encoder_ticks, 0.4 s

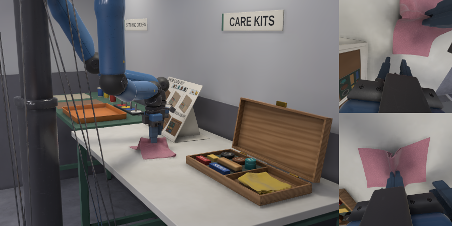R joints -24 -7 91 0 -84 -141, 361 -90 52, 0 1 -100, 26 97 1, 3. L joints -27 20 57 5 -86 -81, 451 3 54, -18 -1 -98, -94 29 17, 30. Torso joints 845. Base. Camera -722 -1410 525, 65 73 -20, 75 -67 0
1776,1972,3080,2052,1094,441,3,1740,2279,2693,2107,1069,1129,30,845,0,0,2048

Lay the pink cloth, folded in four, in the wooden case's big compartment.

1776,1962,3168,2052,1017,442,4,1740,2279,2692,2107,1070,1129,30,845,0,0,2048
